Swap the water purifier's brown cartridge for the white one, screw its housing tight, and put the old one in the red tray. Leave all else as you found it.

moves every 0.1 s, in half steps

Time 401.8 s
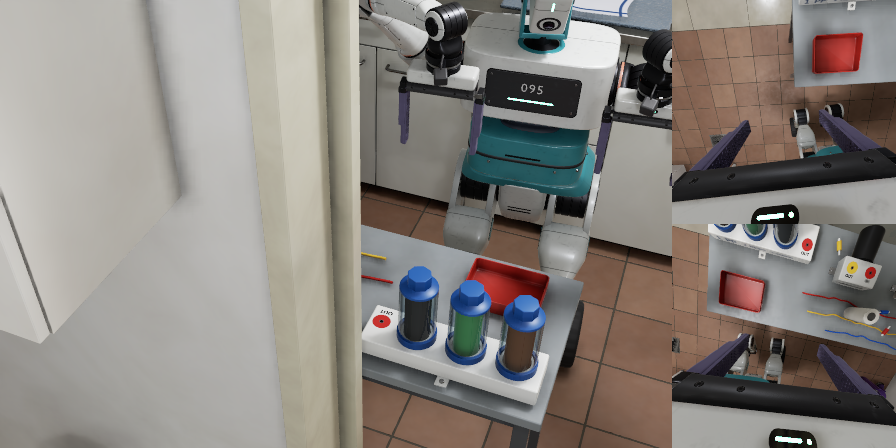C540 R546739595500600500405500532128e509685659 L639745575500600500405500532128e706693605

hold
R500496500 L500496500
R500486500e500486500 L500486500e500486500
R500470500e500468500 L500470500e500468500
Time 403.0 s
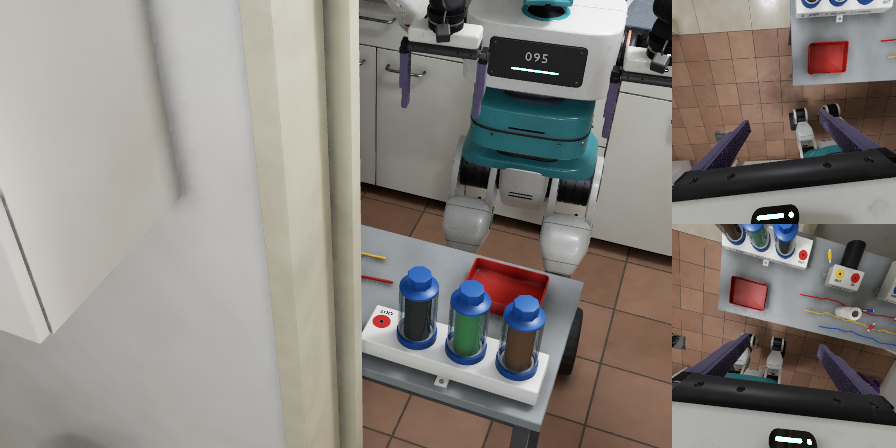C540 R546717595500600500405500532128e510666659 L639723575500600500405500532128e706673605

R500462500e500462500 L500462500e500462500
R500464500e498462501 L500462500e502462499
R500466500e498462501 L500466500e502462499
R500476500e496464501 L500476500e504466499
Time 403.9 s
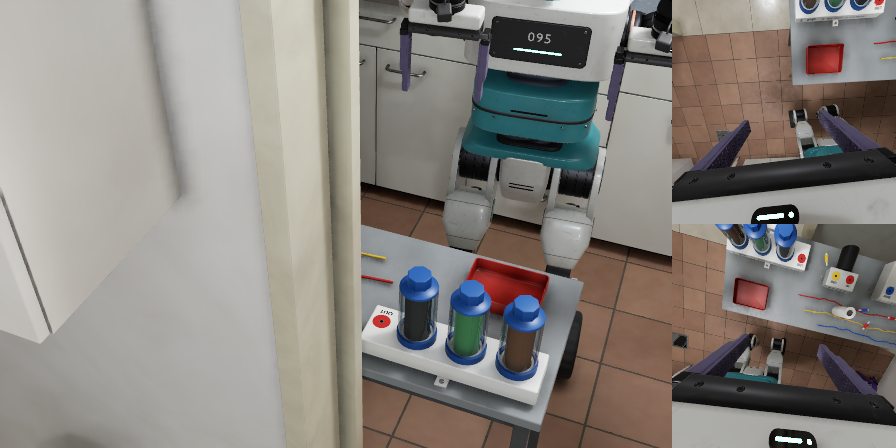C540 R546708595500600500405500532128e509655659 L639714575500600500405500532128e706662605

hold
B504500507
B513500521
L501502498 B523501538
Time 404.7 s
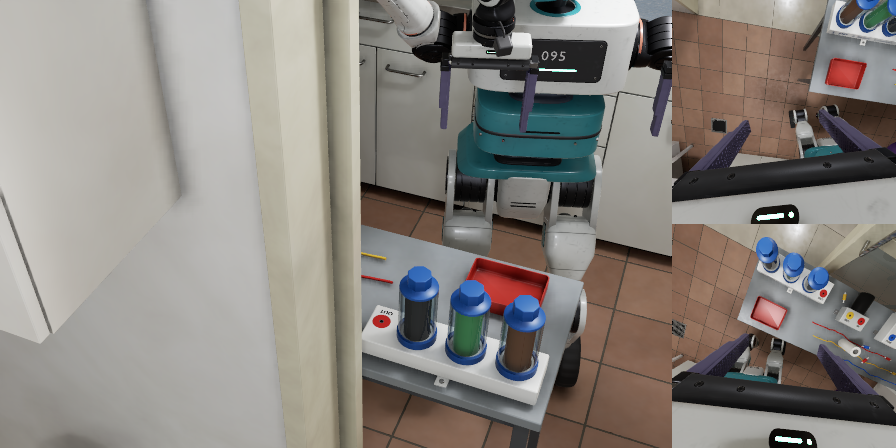C540 R563708562500600500400500510128e512654620 L659714563500600500400500509128e716662608

B534502556
B527501545
B517501530
B507500512
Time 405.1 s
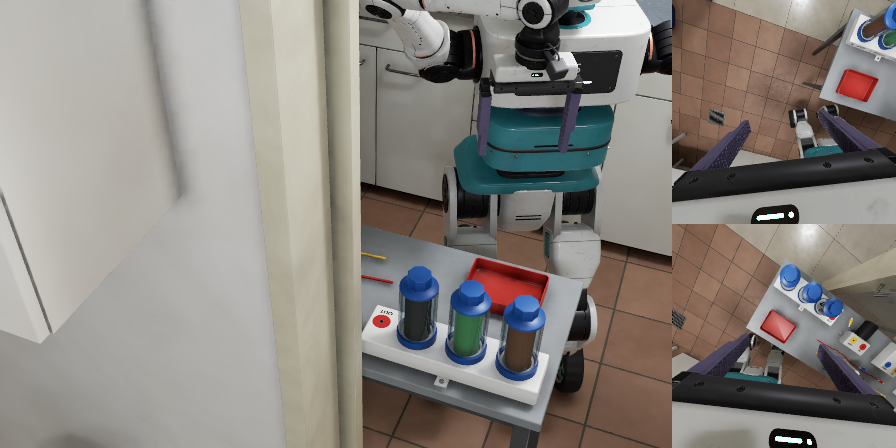C540 R576708546500600500400500497128e519654595 L670715559500600500400500497128e723662611

R497498505 L497498503
hold
hold
hold
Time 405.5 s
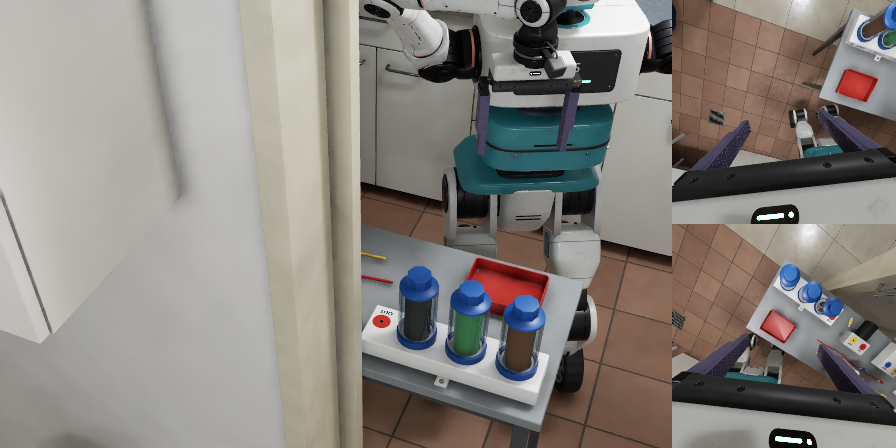C540 R575708547500600500400500498128e519654595 L670714560500600500400500498128e722662611

R502508491500516500460
R499518482500532500460
R501528473500550500460
R503534466500566500500e519496493
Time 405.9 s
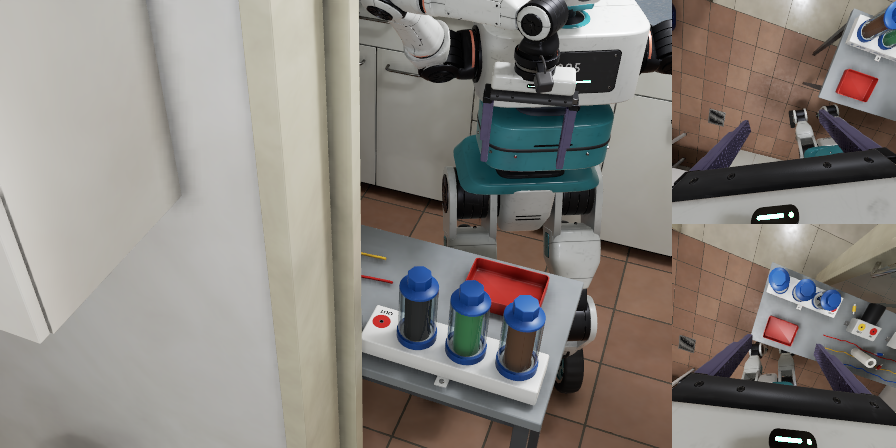C540 R575713542500600500404500528105e520655593 L670714560500600500400500498128e722662611

R502536464500576500460e523494494
R501534466500580500477
R501534466498580501500e512510482
R503534468498580501500e506518476
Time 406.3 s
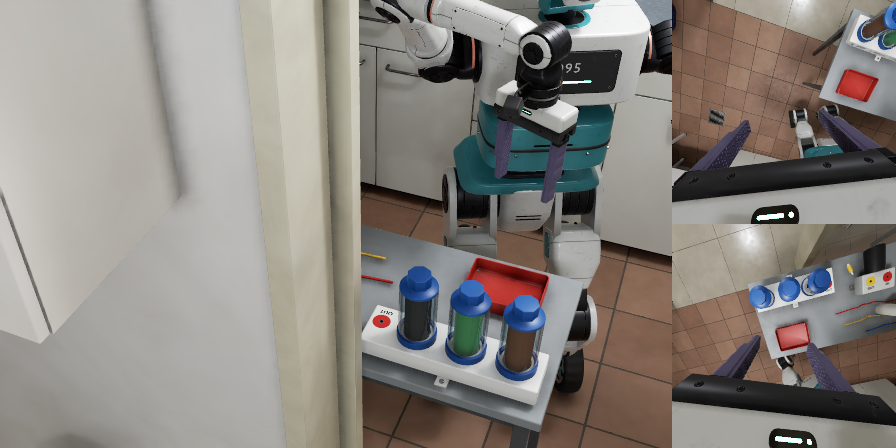C540 R576721535500600500437500578075e525655590 L670714560500600500400500498128e722662611

R502532468500582500500e506518478
R502530468499582498500e506518478
R502530470498580501500e507518479
R502530470498580501500e506522476
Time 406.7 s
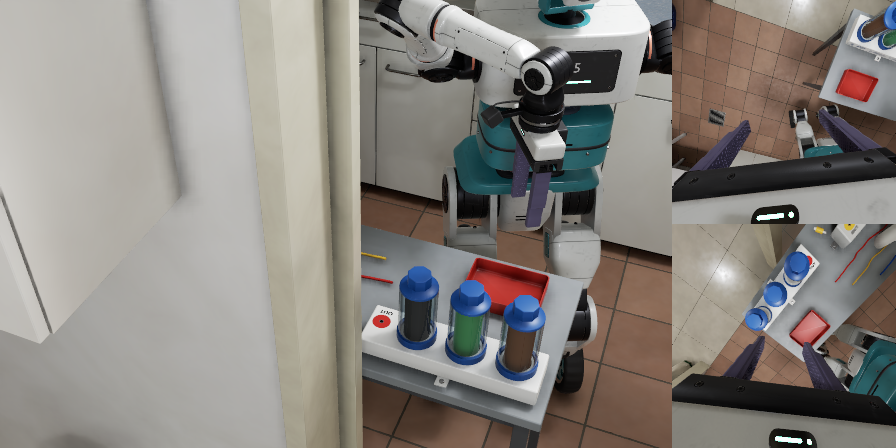C540 R576728528500600500495500600071e526659585 L670714560500600500400500498128e722662611

R502530470500582500500e509520479
R502532468500582500500e509522479
R502532468498580501500e511520478
R502532468498580501500e509522479
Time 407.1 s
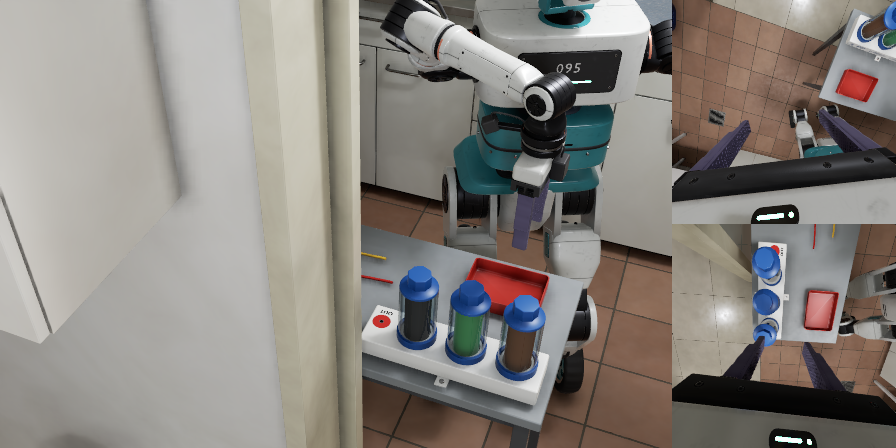C540 R576735521500600500554500584071e529664579 L670714560500600500400500498128e722662611

R502532468500582500500e513522480
R501534466499580498500e514524477
R502536464498578501500e514526477
R502536464498574501500
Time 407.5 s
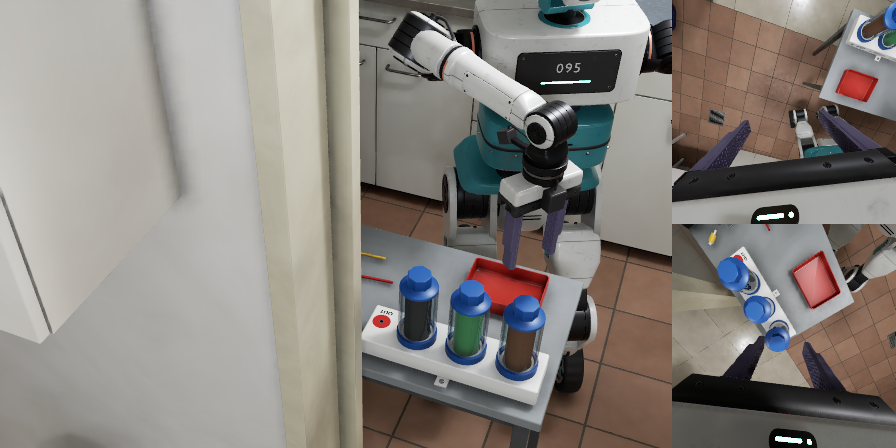C540 R577742513500600500593500538071e532670574 L670714560500600500400500498128e722662611

R502532470500558500500e515526481
R501526475500540500500e510528483
R501526475498520501500e510526485
R501526475
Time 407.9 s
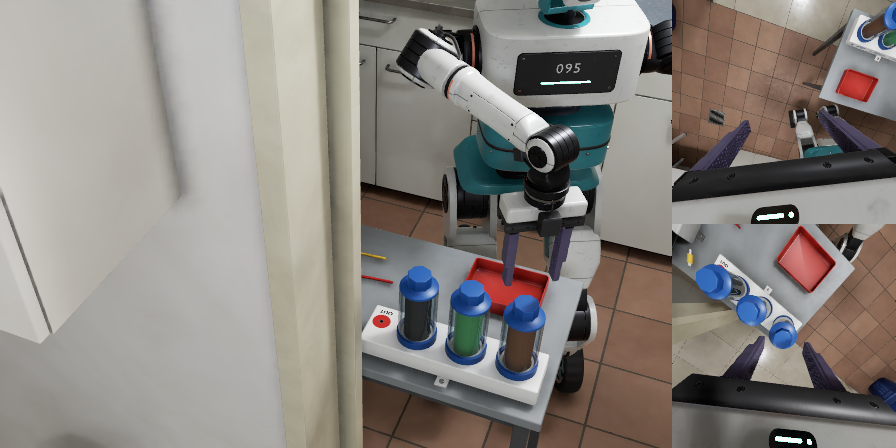C540 R577749507500600500599500513071e535676570 L670714560500600500400500497128e722662611

R500516485500500500500
hold
R500500500
hold
R499502498500502500493
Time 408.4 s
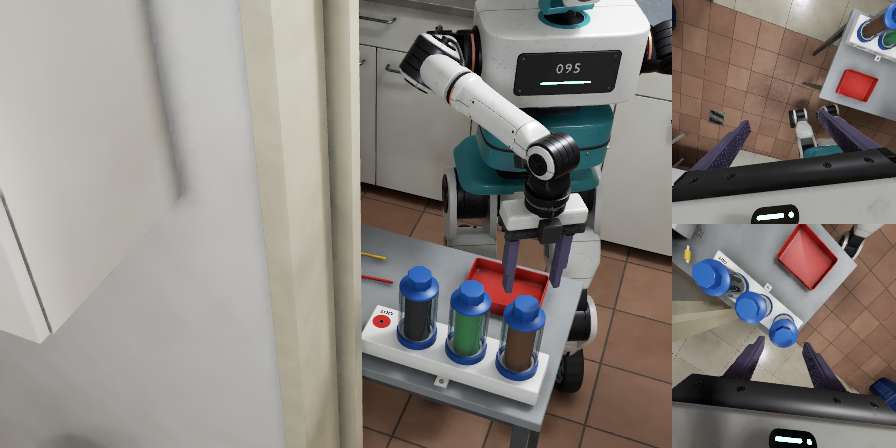C540 R577750506500600500599500513071e537678569 L670714560500600500400500498128e722662611

R499512498500512500500
R502522499500526500500
R502532499500540500500
R502538499500548500500e490522493
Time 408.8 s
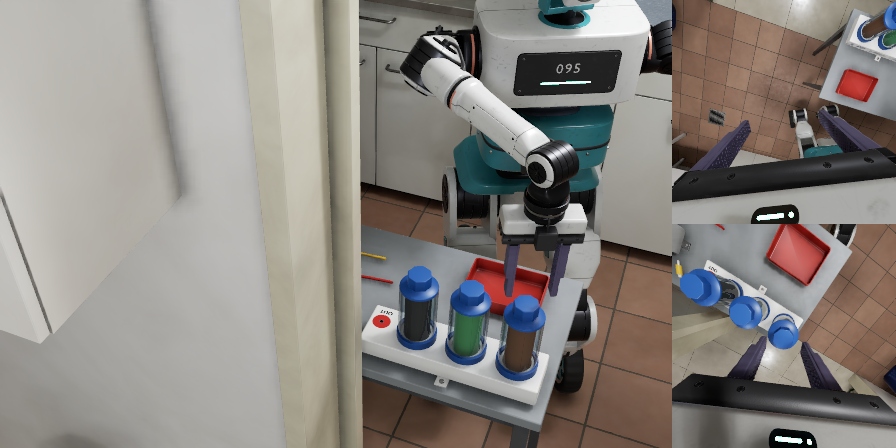C540 R577754506500600500600500494064e537679568 L670714560500600500400500498128e722662611

R500540500500540500500e490522493
R498538499500528500500
R500532500498514501500
R502526499
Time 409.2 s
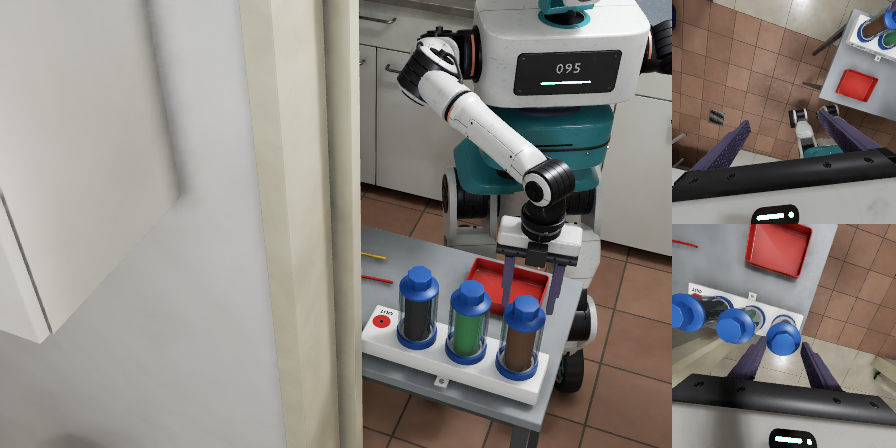C540 R577763506500600500596500471064e535683567 L670714560500600500400500498128e722662611

R500516500
R500508500500500500467
hold
hold
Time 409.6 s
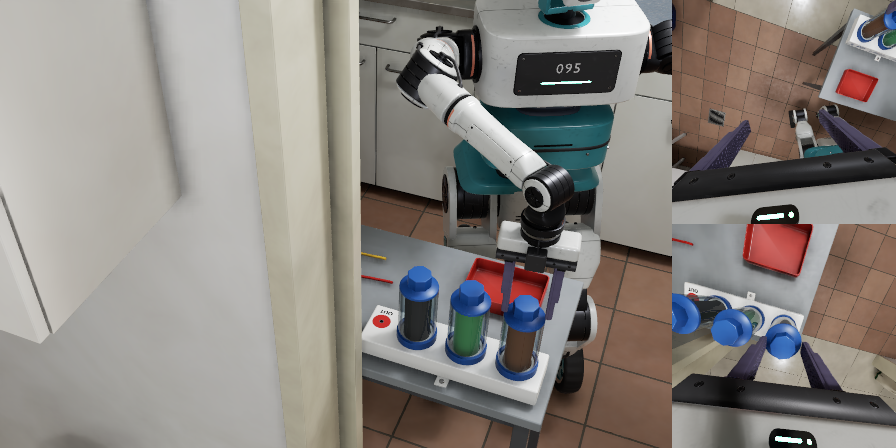C540 R577765506500600500596500471064e535684566 L670714560500600500400500498128e722662611

hold
hold
hold
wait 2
R504500499499472498500
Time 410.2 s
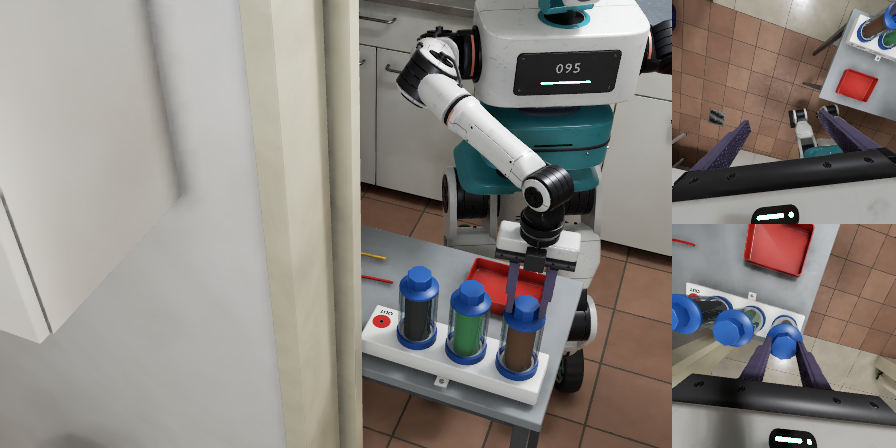C540 R577765506499600500596501471044e535684566 L670714560500600500400500498128e722662611

R504500499499440498500
R504500499499414498500
R504500499501398498500
R504498499501390498500
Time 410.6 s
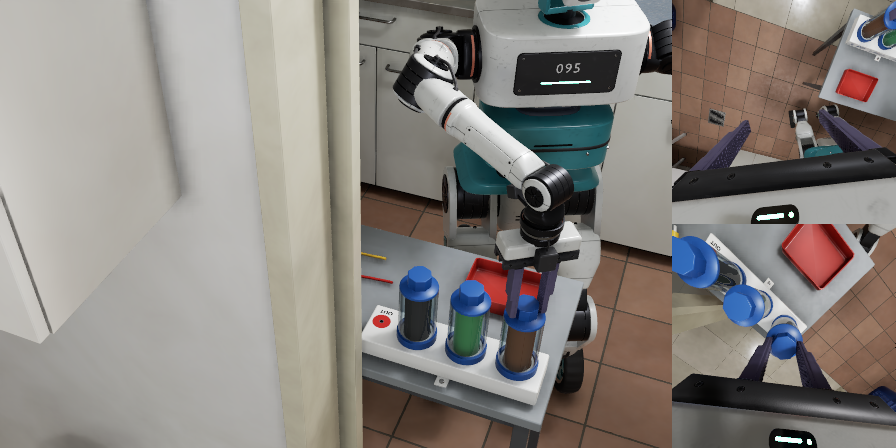C540 R577765506499600499596501529044e534686566 L670714560500600500400500498128e722662611

R504498499501388498500
R504498499502390499500e499508498
R502498499502390499500
R501498498502390499500
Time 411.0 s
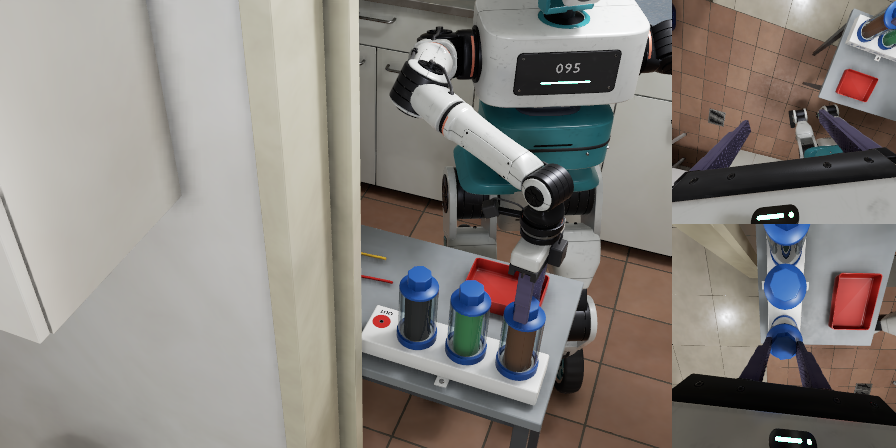C540 R577765506500600499542501591044e532688566 L670714560500600500400500498128e722662611

R501498498502390499500
R501498498502390499500
R501498498502390499500
R501498498500390500500e503506495
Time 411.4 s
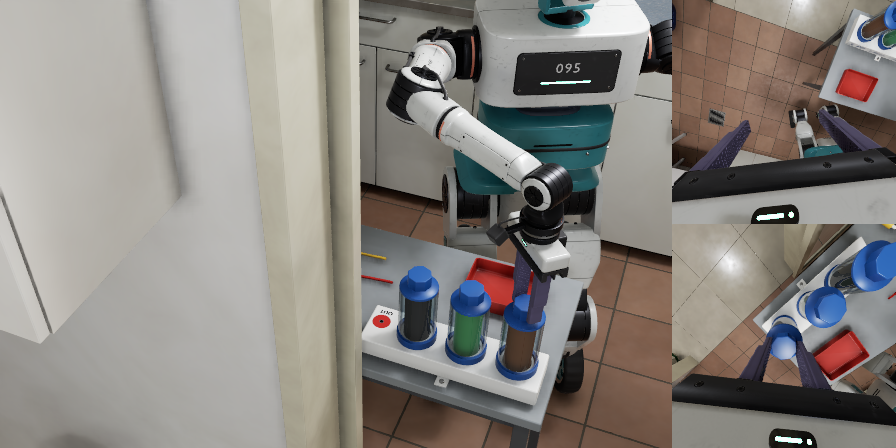C540 R577765506500600499462501592044e530691565 L670714560500600500400500498128e722662611

R501498496500390500500
R501498496501390502500
R503498495501390502500
R503498495501390502500
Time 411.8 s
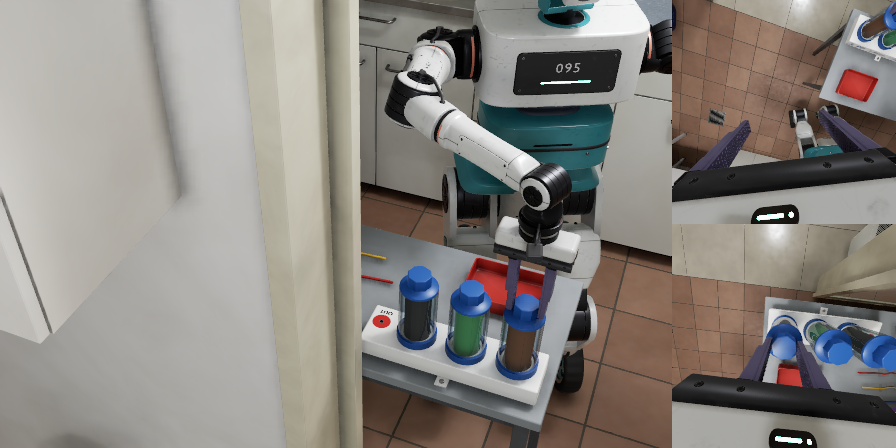C540 R577765506501600500406501534044e530693565 L670714560500600500400500498128e722662611

R503498495501392502500
R503498495501408502500
R503498495498430501512
R505498495498460501500e508494498
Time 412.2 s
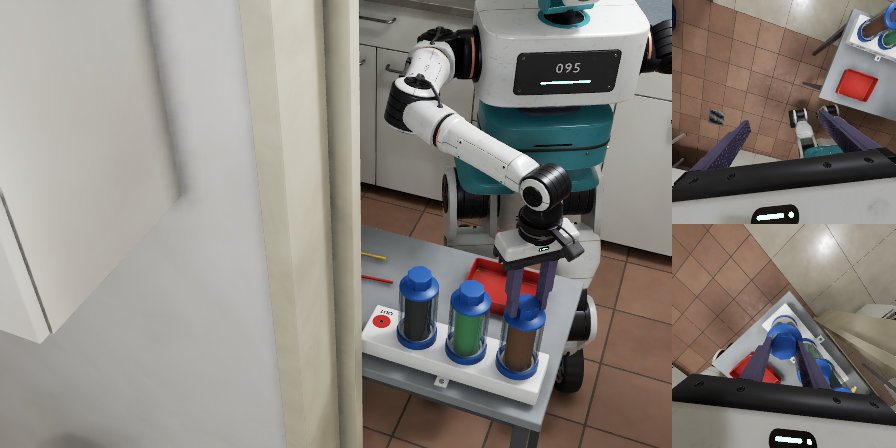C540 R577765506501600500406501467044e529695564 L670714560500600500400500498128e722662611

hold
R505498495498496501500
hold
hold
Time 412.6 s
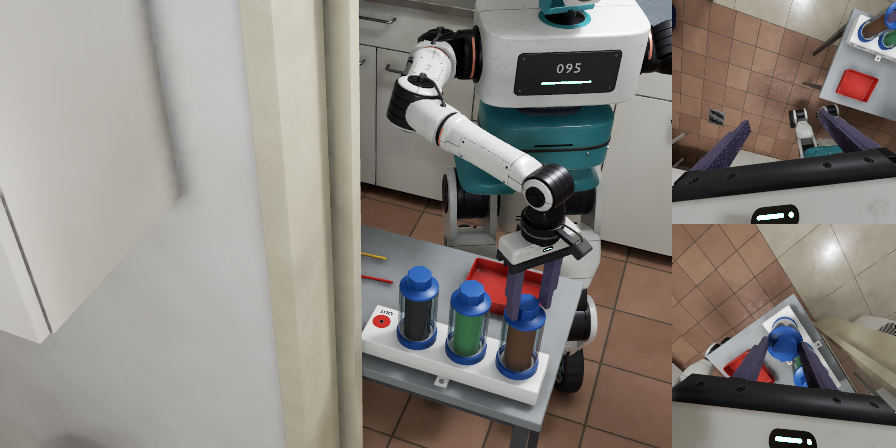C540 R578764505500600500408500461056e530695564 L670714559500600500400500497128e722662611

R498500501
hold
hold
R500500500500526500500
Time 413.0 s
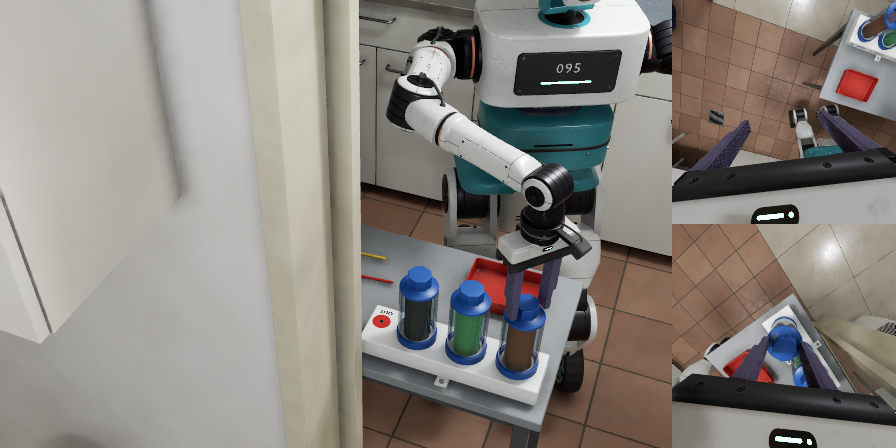C540 R577765506500600500407500463056e530694564 L670714560500600500400500498128e722662611

R500500500500556500500
R500500500500580500500
R500500500500596500500
R500500500500604500500
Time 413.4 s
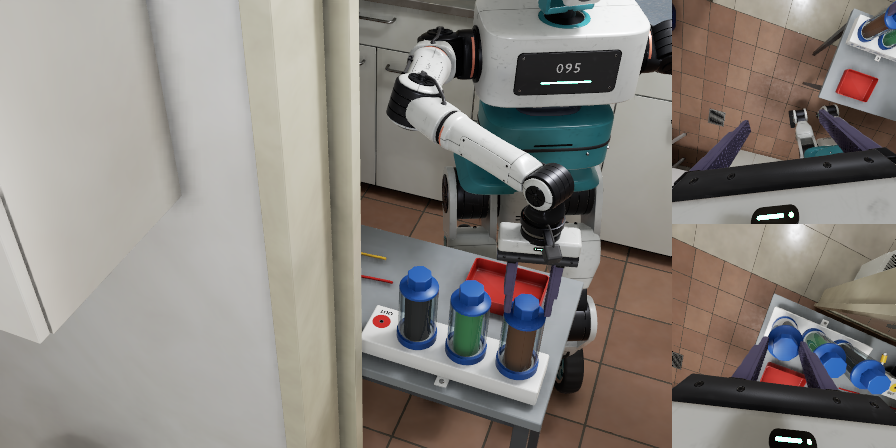C540 R577764506500600499404500527056e530694564 L670714560500600500400500498128e722662611

R500500500500606500500
R500500500500604500500e505486503
R500500500499604498500
R500500500499606498500
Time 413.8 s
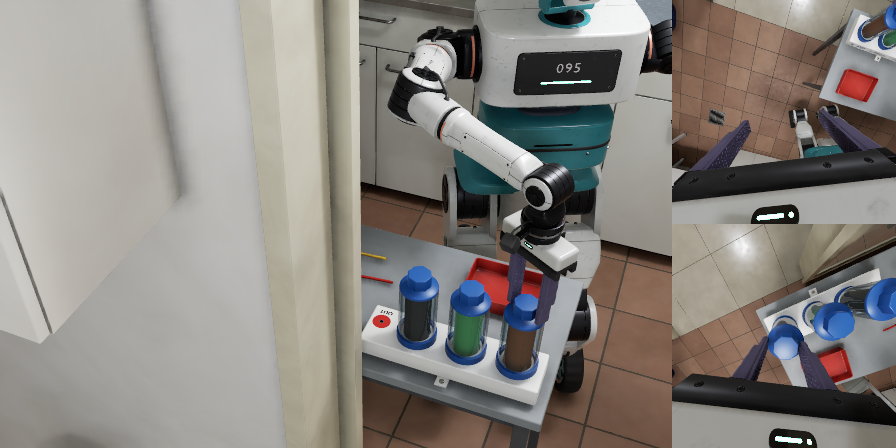C540 R577765506500600499453500588056e531691565 L670714560500600500400500498128e722662611

R500500500502604499500
R502498499500604500500
R500500500500604500500e504484505
R500500500500604500500
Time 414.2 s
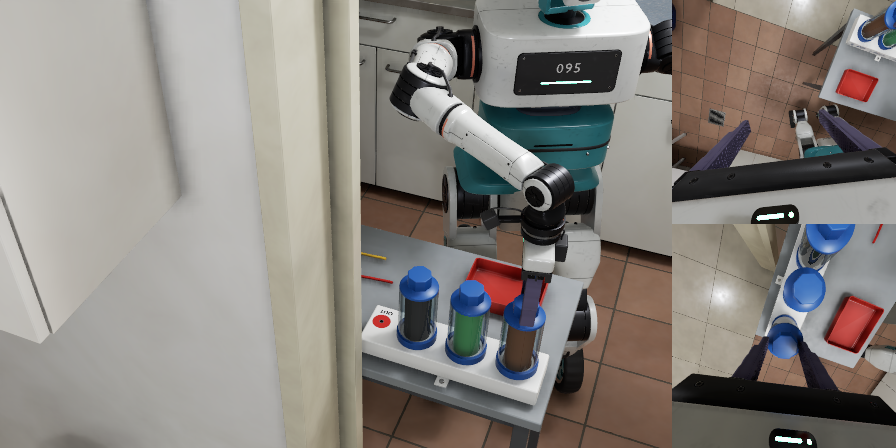C540 R577765506500600500530500595056e532689565 L670714560500600500400500498128e722662611

R500500500500606500500
R500500500500606500500
R500500500500604500500
R500500500500604500500
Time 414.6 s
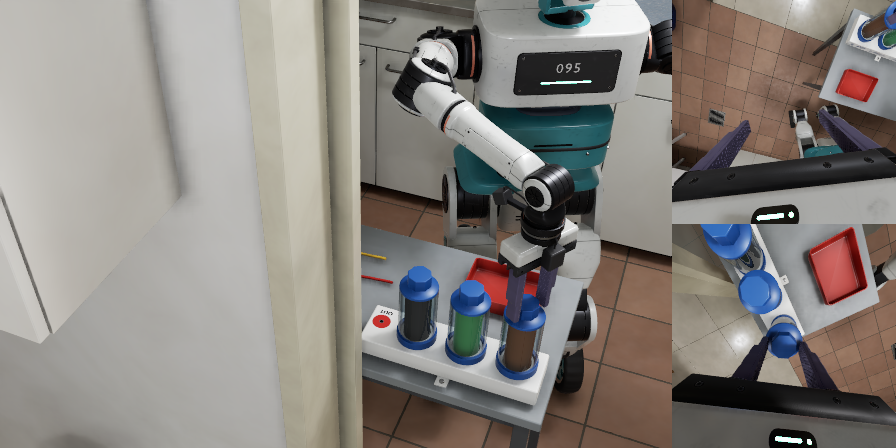C540 R577764505500600500590500544056e533687566 L670714560500600500400500498128e722662611

R500500500500604500500e508482506
R500500500500604500500
R500500500500604500500
R500500500500604500500
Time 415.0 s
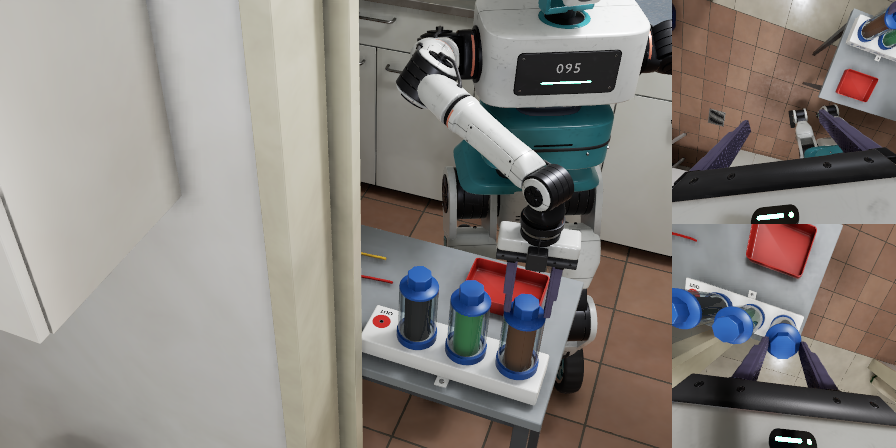C540 R577765505500600500594500466056e535684566 L670714560500600500400500498128e722662611

R500500500500602500500e498500501
R500500500500588500500
R498500501500568500474
R500500500500540500500
